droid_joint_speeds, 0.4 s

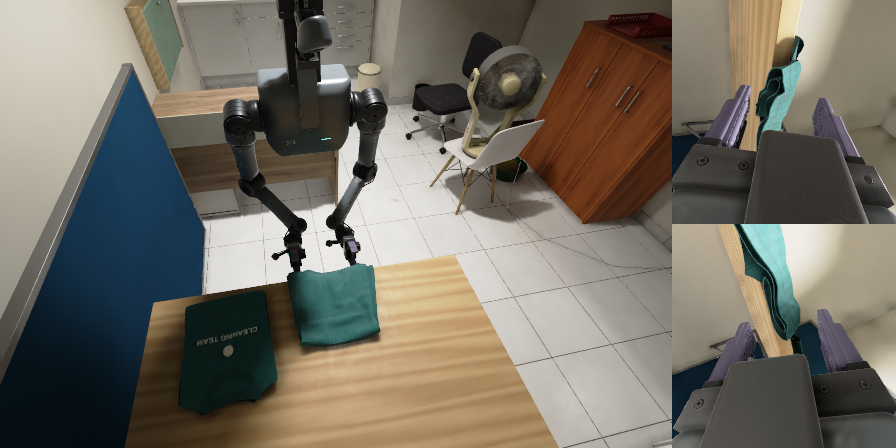R joints -11 6 -50 66 70 43 -56, 388 -117 753, 93 0 36, -36 0 93, 70. L joints -10 6 -48 65 69 44 125, 390 123 748, 93 0 36, -36 0 93, 70. Torso joints 383. Base. Camera 1137 -112 1838, -65 13 -75, 19 98 1

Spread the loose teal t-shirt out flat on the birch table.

[0.09, 0.00, 0.04, -0.02, -0.01, 0.04, 0.02, 0.26, 0.10, -0.05, 0.09, -0.10, -0.03, 0.09, 0.05, 0.26, 0.000, 0.000, 0.000, 0.000]
